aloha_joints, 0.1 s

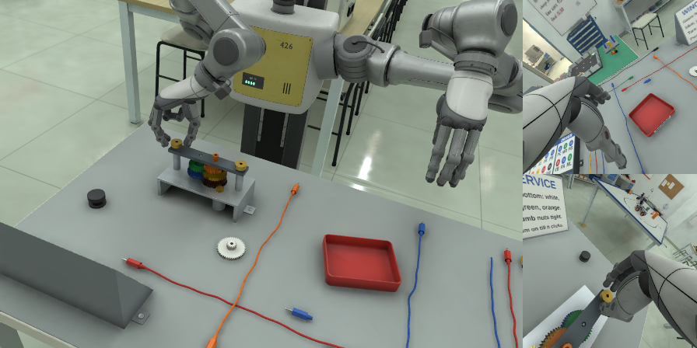R joints 133 36 -113 107 116 -90 157, 582 -84 128, 1 1 -100, 19 -98 -1, 29, tips 15 28 134, 26 73 135, 7 73 135, -11 43 71. L joints 67 85 -28 112 84 -92 43, 601 413 245, 0 0 -100, -100 0 0, 104, tips 9 10 133, 25 -112 135, 6 -113 135, -11 -113 131. Torso joints 493. Camera 1286 244 648, -78 -15 -61, -27 96 11
[1.162, 1.479, -0.487, 1.950, 1.466, -1.606, 0.744, 1.00, 0.009, 0.010, 0.133, 0.025, -0.112, 0.135, 0.006, -0.113, 0.135, -0.011, -0.113, 0.131, 2.319, 0.621, -1.976, 1.866, 2.029, -1.576, 2.733, 0.27, 0.015, 0.028, 0.134, 0.026, 0.073, 0.135, 0.007, 0.073, 0.135, -0.011, 0.043, 0.071, 0.493]

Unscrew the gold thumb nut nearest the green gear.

[1.160, 1.481, -0.486, 1.951, 1.467, -1.604, 0.745, 1.00, 0.009, 0.010, 0.133, 0.025, -0.112, 0.135, 0.006, -0.113, 0.135, -0.011, -0.113, 0.131, 2.328, 0.500, -2.066, 1.622, 2.343, -1.675, 2.955, 0.27, 0.015, 0.028, 0.134, 0.026, 0.072, 0.135, 0.007, 0.074, 0.135, -0.011, 0.043, 0.070, 0.493]
